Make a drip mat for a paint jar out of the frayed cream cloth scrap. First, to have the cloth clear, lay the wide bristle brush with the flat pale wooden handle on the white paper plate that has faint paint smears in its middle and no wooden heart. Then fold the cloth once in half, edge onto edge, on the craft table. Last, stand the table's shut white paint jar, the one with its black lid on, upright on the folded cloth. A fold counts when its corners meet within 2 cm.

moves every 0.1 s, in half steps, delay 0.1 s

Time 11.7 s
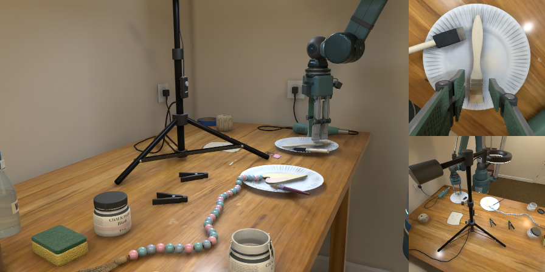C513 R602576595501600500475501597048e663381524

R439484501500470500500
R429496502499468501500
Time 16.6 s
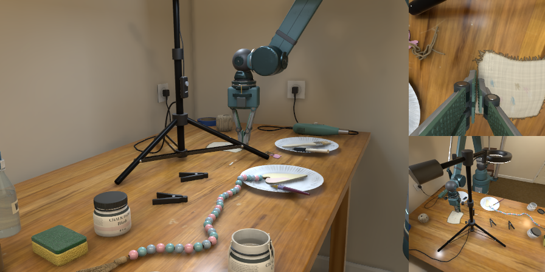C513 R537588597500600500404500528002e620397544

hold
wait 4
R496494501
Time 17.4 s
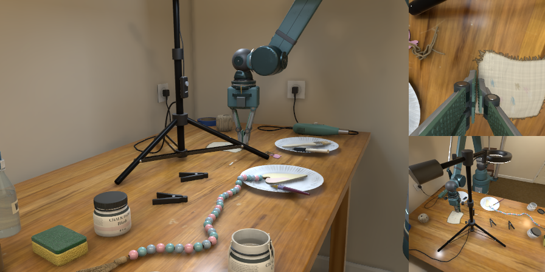C513 R536586597500600500404500528002e621396543

R473458507
R466456511
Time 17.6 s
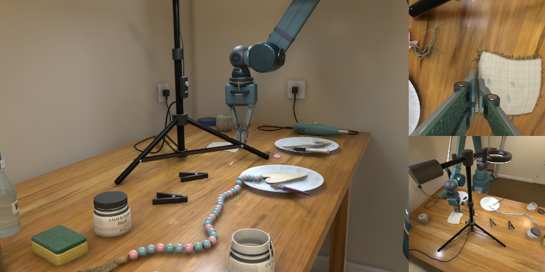C513 R534582598501600500404501528002e622395542

R459460512
R450472515
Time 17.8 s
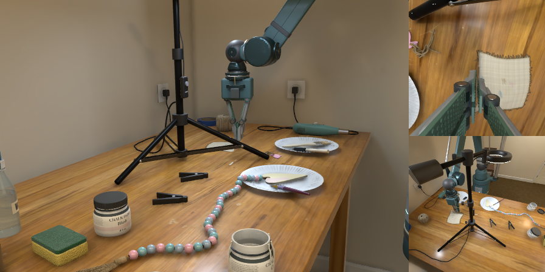C513 R530577599501600499404501528002e623395541

R446486517
R445504518
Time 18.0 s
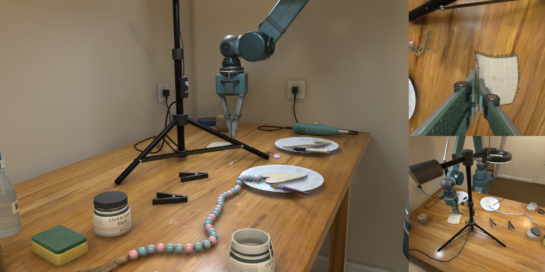C513 R524575601501600500404501528002e620396542

R448520515
R452532514
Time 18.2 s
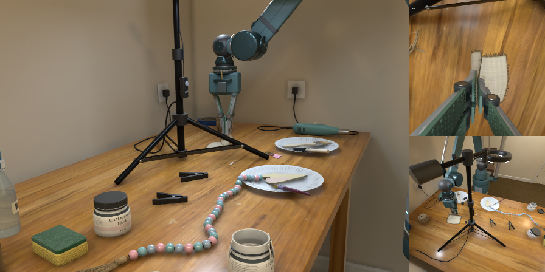C513 R518576603501600500404501528002e616399544

R462536512
R473532510
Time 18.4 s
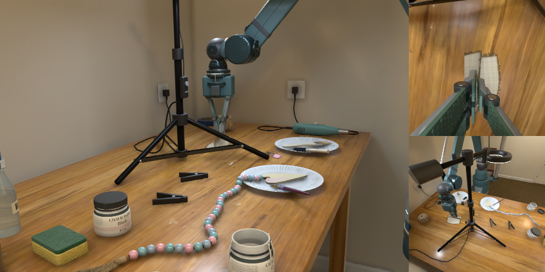C513 R513580604501600500404501528002e611402546

R483522506
R493510501
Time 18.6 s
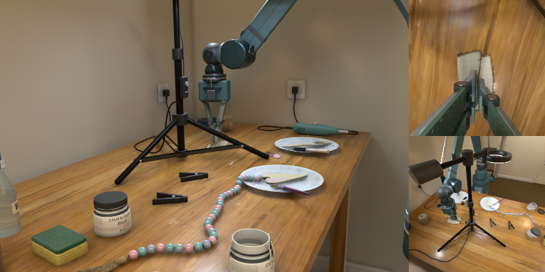C513 R510583605500600500404501528002e608404548

hold
hold
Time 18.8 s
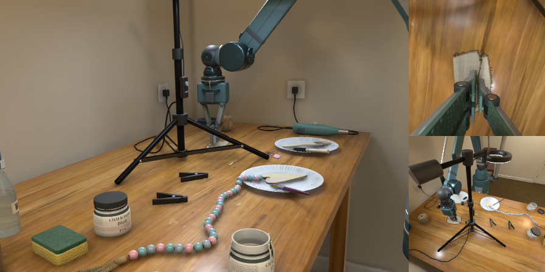C513 R509584606500600500404500528002e608404548

hold
R497502500
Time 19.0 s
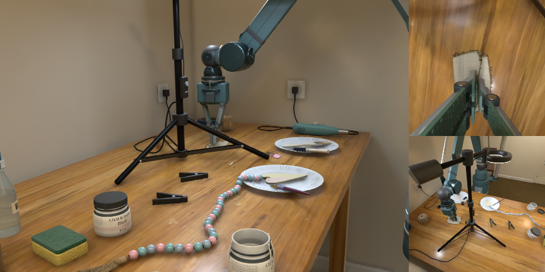C513 R509584606500600500404500528002e608404548

R493504501
R490504501
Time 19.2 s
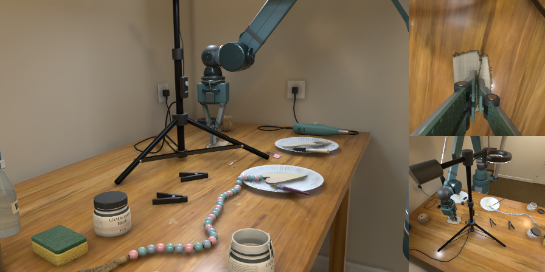C513 R509584606500600500404500528002e607405548

R492504500500500500528
hold
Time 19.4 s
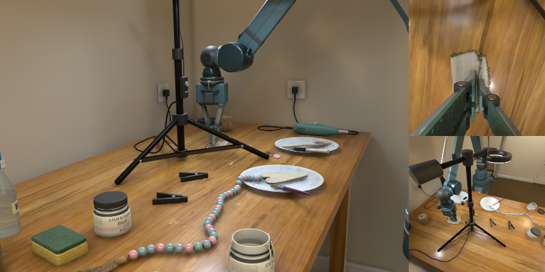C513 R508584606500600500404500528002e607405548

hold
hold
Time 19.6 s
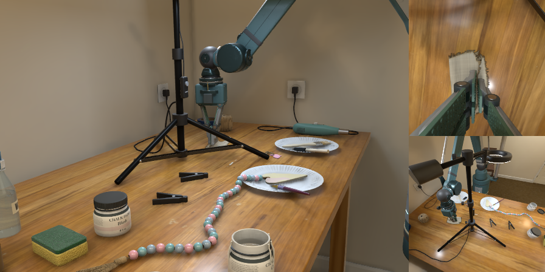C513 R508585606500600500404500528002e607405548

hold
hold
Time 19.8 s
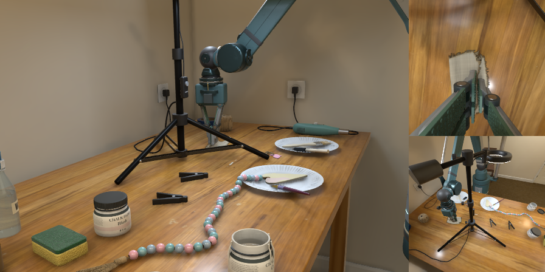C513 R508585606500600500404500528014e607405548

hold
hold
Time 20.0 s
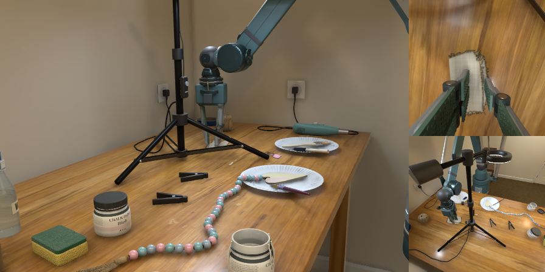C513 R508585606500600500404500528030e607405548

hold
R500492500
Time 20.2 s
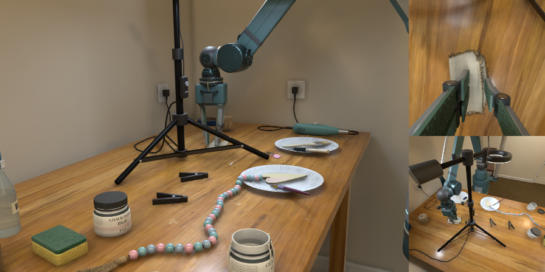C513 R508585606500600500404500528030e607405548

R500484500
R504470499
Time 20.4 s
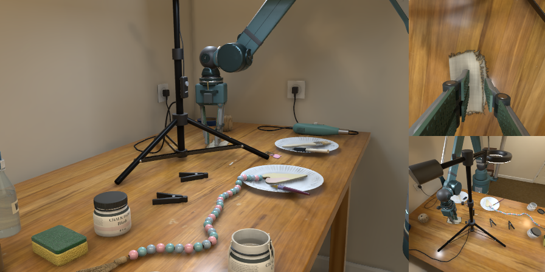C513 R508583606500600500404500528030e608404548

R509458497500500500540
R517448494500500500540
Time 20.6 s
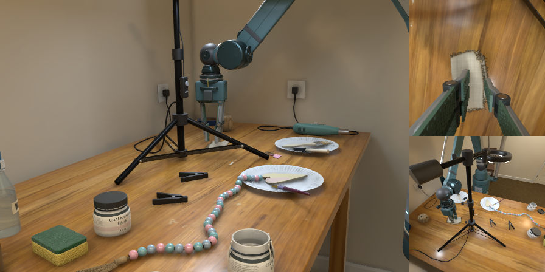C513 R508579605500600500404500528030e611402546

R524446493500500500540
R528450492500500500540
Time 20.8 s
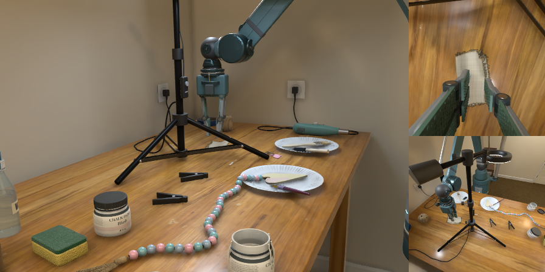C513 R510573605500600500404500528035e616399543

R527460493500500500540
R520472494500500500540
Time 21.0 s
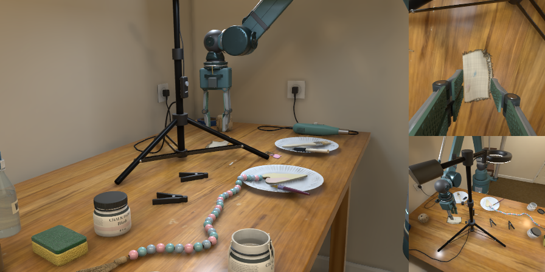C513 R514568604500600500404500528075e620396541

R511482497500500500526
R506492497
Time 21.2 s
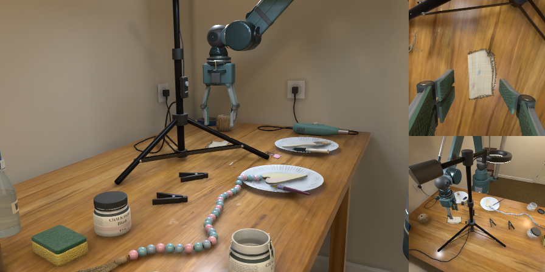C513 R515565603500600500404500528107e623395540

hold
hold
